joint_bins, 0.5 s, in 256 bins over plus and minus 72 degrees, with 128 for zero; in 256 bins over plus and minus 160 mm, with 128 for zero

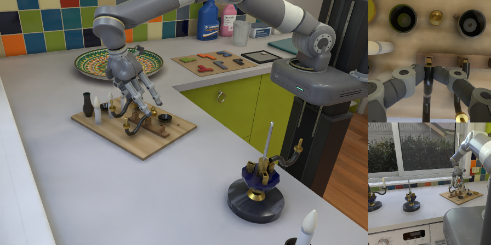R joints 14 59 14 53 -53 103 -148, 710 -138 115, -27 -13 -95, -43 90 0, 7, tips 0 -17 175, 30 95 176, 0 13 178, -30 103 173. Torso joints 835. Camera 1015 836 609, -40 -76 -50, -90 44 5

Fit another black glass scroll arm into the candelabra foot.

126 117 131 131 127 142 137 0 128 128 128 128 128 128 128 128 128 128 128 128 128
